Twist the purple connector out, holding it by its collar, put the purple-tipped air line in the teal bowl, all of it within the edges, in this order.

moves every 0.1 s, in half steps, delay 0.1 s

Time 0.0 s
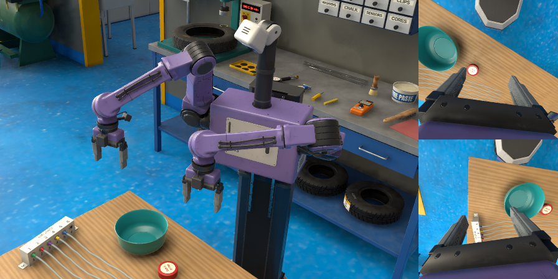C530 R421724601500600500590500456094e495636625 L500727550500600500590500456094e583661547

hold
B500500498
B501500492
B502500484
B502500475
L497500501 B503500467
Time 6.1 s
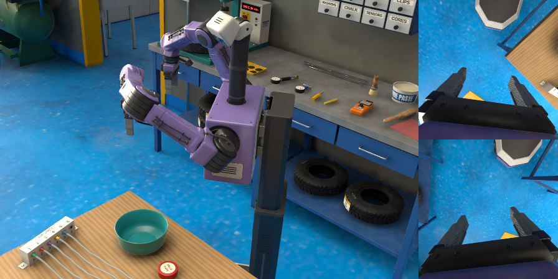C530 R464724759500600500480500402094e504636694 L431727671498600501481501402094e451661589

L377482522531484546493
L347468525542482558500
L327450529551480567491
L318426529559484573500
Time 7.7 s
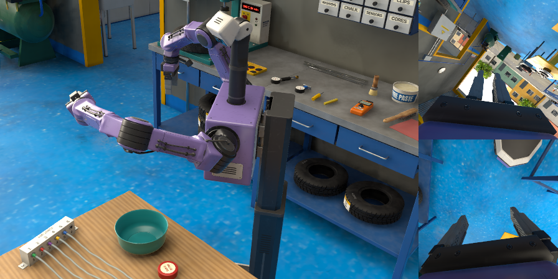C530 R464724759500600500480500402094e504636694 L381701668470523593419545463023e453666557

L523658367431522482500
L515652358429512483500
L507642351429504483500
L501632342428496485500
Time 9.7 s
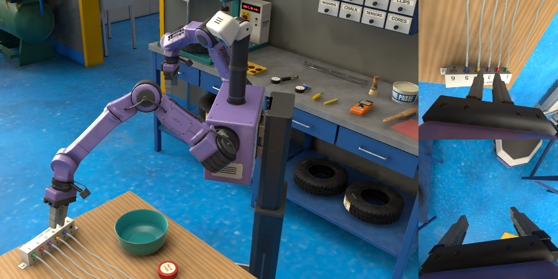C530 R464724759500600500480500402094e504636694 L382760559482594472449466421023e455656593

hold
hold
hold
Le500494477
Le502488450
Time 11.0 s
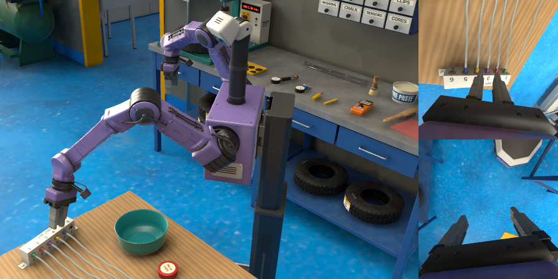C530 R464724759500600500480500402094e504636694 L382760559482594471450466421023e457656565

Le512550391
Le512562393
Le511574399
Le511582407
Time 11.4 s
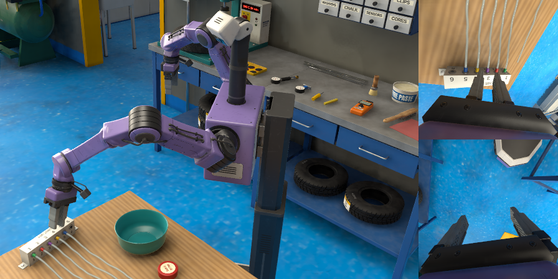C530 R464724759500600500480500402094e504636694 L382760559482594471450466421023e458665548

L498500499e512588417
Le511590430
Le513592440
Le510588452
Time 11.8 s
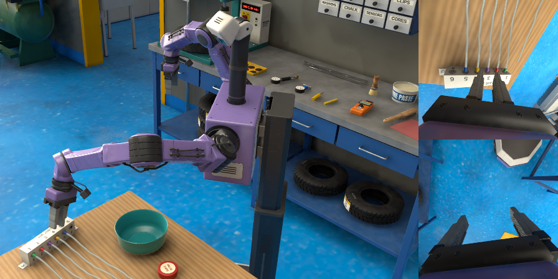C530 R464724759500600500480500402094e504636694 L382760559482594471450466421023e460679536

Le509586461
L500498496
hold
hold
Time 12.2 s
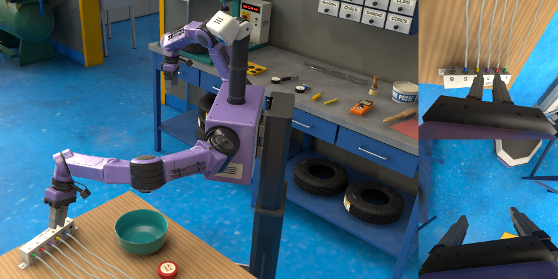C530 R463724759500600500480500402094e504636694 L382760559482594471450466421023e461689531

hold
hold
hold
L496520495505504508500
L492542490511508513500e518528478
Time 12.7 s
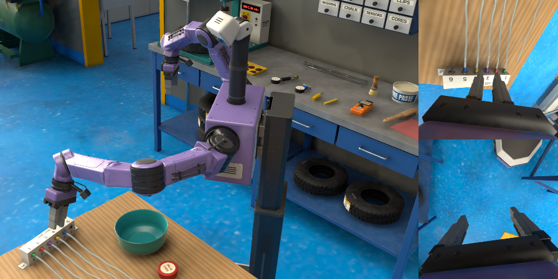C530 R463724759500600500480500402094e504636694 L382760558482594471450466421023e461690531

L487562483514512520500
L485570479516512524500
L486566480513510522500
L489556484510508518500
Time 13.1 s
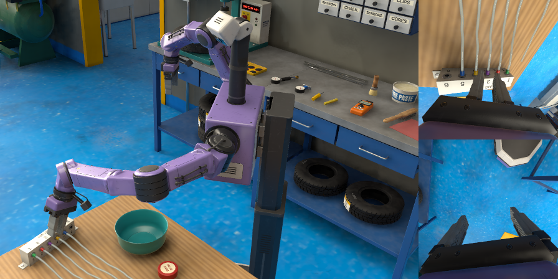C530 R464724759500600500480500402094e504636694 L380767556473594478449466421023e464694527

L493540489
L495528492
L498516496
hold
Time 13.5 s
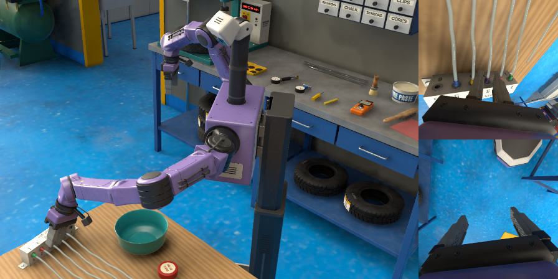C530 R464724759500600500480500402094e504636694 L378775554465592483449466421023e467697525

L498502499502500501500
L500500500502500501477
L500500500
L500500500
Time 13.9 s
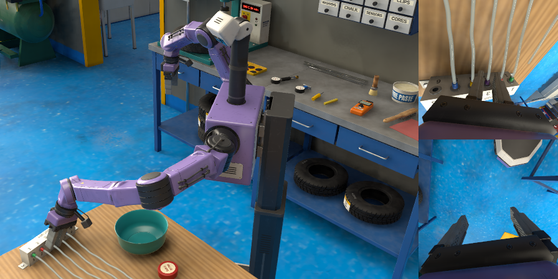C530 R464724759500600500480500402094e504636694 L378776554465592483449466421009e467697525

hold
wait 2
L500500500508500495500
L500500500519500488500
L500500500530500481500
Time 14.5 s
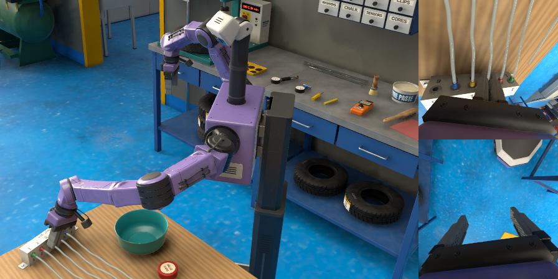C530 R464724759500600500480500402094e504636694 L378776554466593485449468420008e467697525

L502502501535500477500
L502502501539500474500
L502502501541500473500
L503500499541500473500
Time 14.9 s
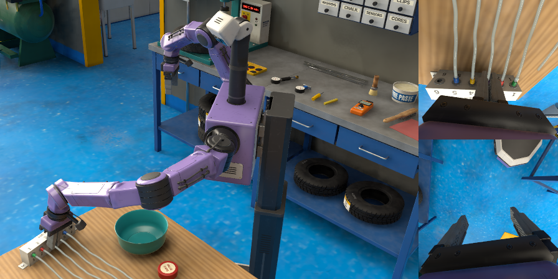C530 R463724759500600500480500402094e504636694 L378776554480598507446495416008e466697526

L503500499541500473500
L504500500540500475500
L504500500539500474500
L507500500535500477500
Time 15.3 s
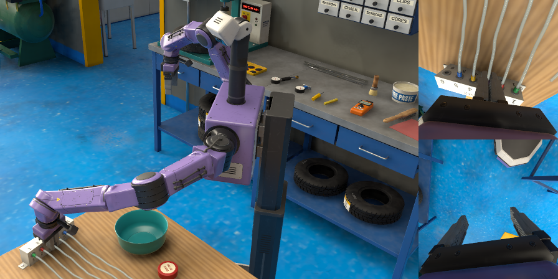C530 R463724759500600500480500402094e504636694 L378776554494595529447522418008e462700529

L507498500530500481500
L504500500522502487500
L502500501
hold
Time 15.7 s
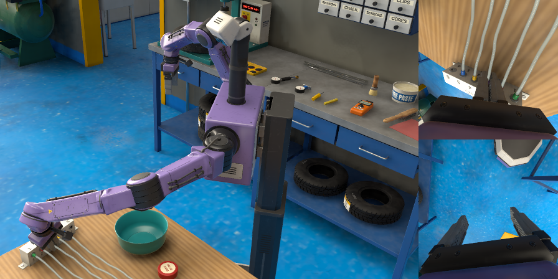C530 R463724759500600500480500402094e504636694 L379776554502591542450537422008e459702533

hold
hold
hold
hold
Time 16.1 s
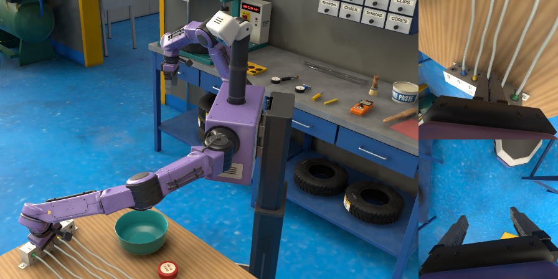C530 R463724759500600500480500402094e504636694 L379776554503591542450538422008e458702533

hold
L504500500
L514500492
L528498484499498502500e530500469
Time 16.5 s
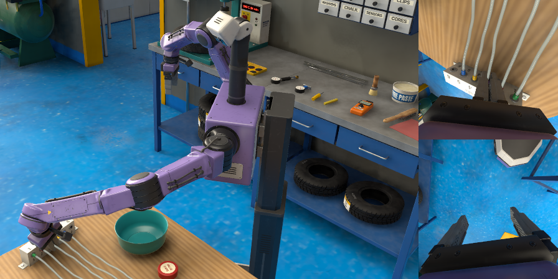C530 R463724759500600500480500402094e504636694 L379776554502591542450538422008e459702532

L537486478491492507500e557492448
L539468474481486517500
L538438476472478528500
L535406477465474535500
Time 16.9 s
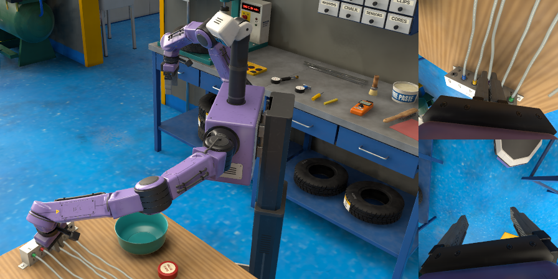C530 R463724759500600500480500402094e504636694 L384774550496593537452530418008e465701526

L529372482461470538500
L521344489461470537500
L511328493463472534500
L505320496468476530500
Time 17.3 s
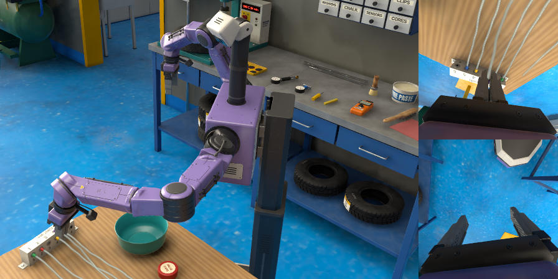C530 R464724759500600500480500402094e504636694 L389754547473595515462504408008e483699516

L499318497471478525500
L497318498475480522500
L496318500477482519500
L495320501481486517500
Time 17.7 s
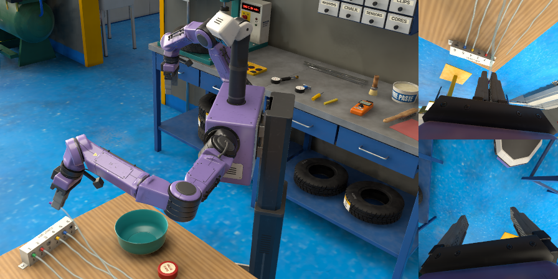C530 R464724759500600500480500402094e504636694 L389722547457590495475483405008e485696515

L496334502486490512500
L496352502488492509500e466454522
L499382502491494507500
L499412502
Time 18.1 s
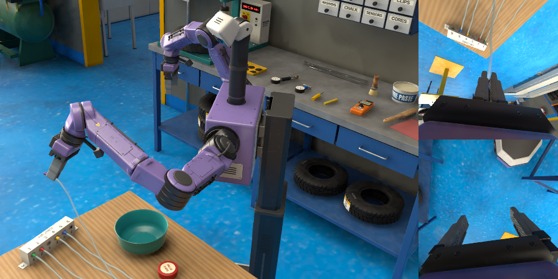C530 R463724759500600500480500402094e504636694 L389700547453587487481476405008e481690517

L499446502
hold
hold
hold
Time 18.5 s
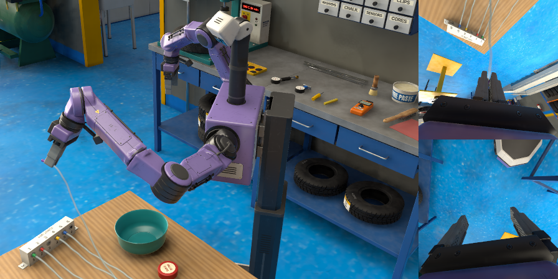C530 R464724759500600500480500402094e504636694 L388691547452586485482474405008e478686520

hold
L500500500
hold
B499500499
B493500498
B484500496
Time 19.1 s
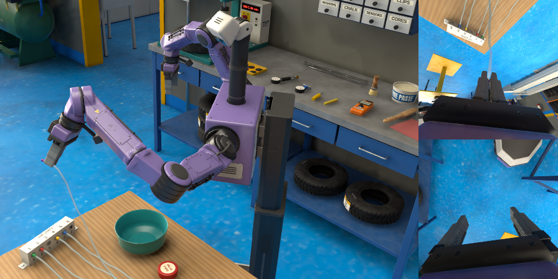C530 R464724759500600500480500402094e505636694 L388691547452586485482474405008e478686520

B474500495
B465500492
B457500490
B449501488
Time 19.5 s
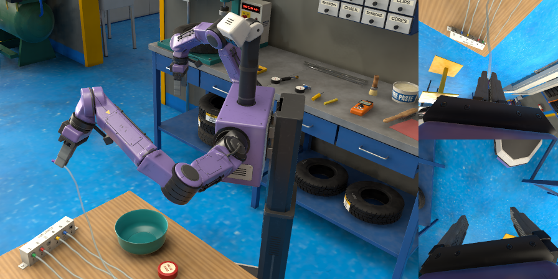C530 R480724758500600500478500403094e519636692 L400691548452587486480474405008e490686518

L503498499 B442501487
B436501486
B432501486
B429501484
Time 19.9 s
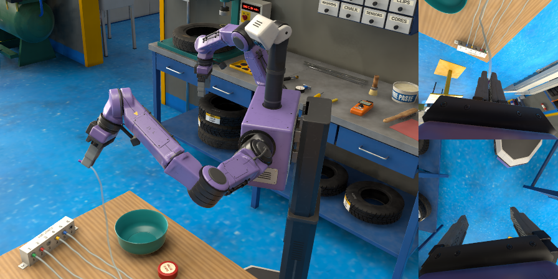C530 R509724755500600500474500404094e546636687 L421691548451586488476474406008e509686515

B427501484
B426501484
B426501484
B429501485
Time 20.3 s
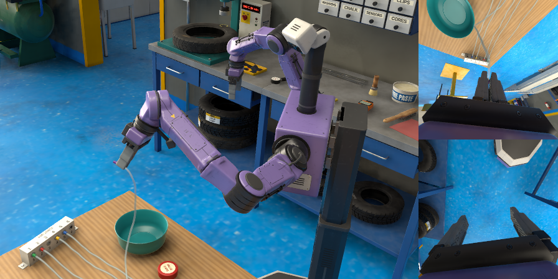C530 R544724749500600500469500405094e578636680 L447691546451586491472474408008e533686509

B432501485
B437501486
B443501488
B450501490
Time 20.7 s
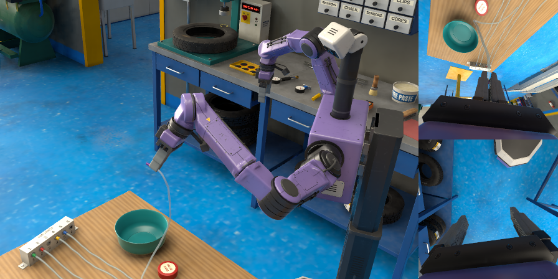C530 R575724743500600500465500406094e605636672 L469691544450586493468474409008e553686504

B458500492
B466500493
B476500495
B485500496
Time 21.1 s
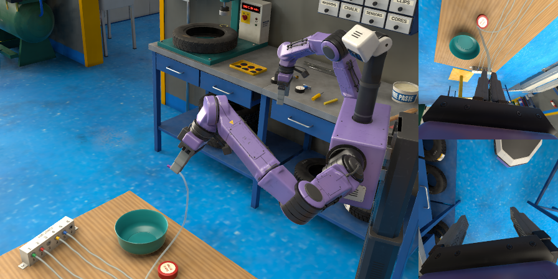C530 R591724739500600500463500407094e620636668 L482691542450586494467474409008e565686500

hold
hold
hold
hold
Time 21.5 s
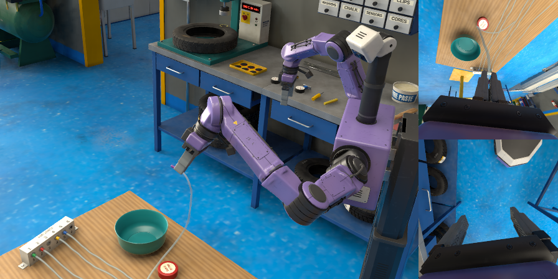C530 R592724739500600500463500407094e621636667 L482691543450586494466474409008e566686500

hold
hold
hold
hold
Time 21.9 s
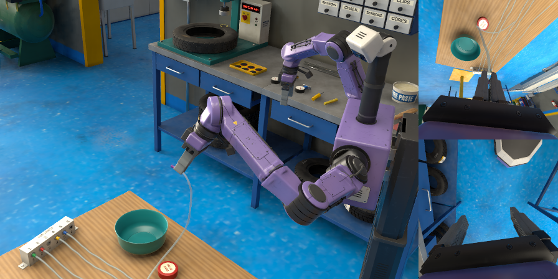C530 R592724739500600500463500407094e621636667 L482691542450586494466474409008e566686500

hold
hold
hold
L499478504500494511500
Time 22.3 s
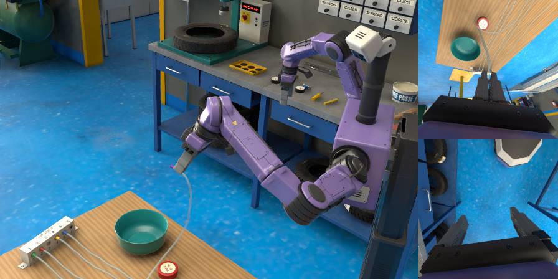C530 R592724739500600500463500407094e621636667 L482691542450586494466474409008e566686500

L493456508500488522500
L489424513502480535500
L485402516502474546500
L485382518501468554500
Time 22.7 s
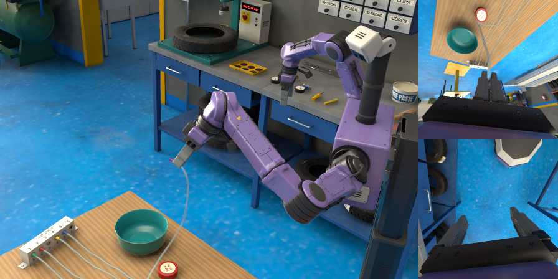C530 R592724739500600500463500407094e621636667 L481684544441580490476471407008e566685500

L482368519502464561500
L481362523501462565500
L478358524502462567500e477460536
L477358526502462567500
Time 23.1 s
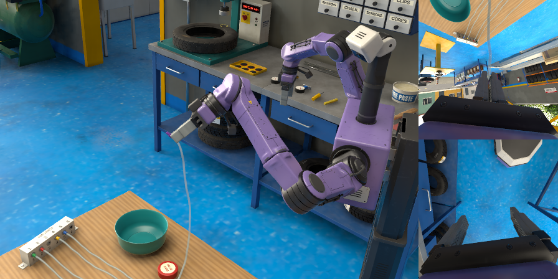C530 R592724739500600500463500407094e621636667 L478661547420555476508469405008e564677505

L477358526502462567500
L475360527502460567500
L473360530500460566500
L471368532500462562500e470450578
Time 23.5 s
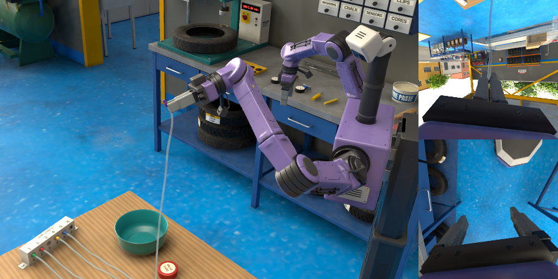C530 R592724739500600500463500407094e621636667 L474639551413525458537479410008e560669514

L469380535499466558500e470454585
L467396536500472551500e471462585
L467412536500476545500
L467428536499480536500
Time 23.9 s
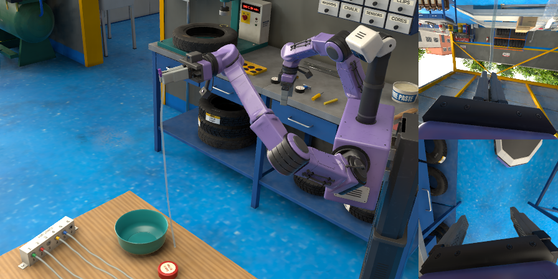C530 R592724739500600500463500407094e621636667 L469623556417503445555491417008e556664524

L466444538500486528500
L466460538
L466474538499496508500
L467486536
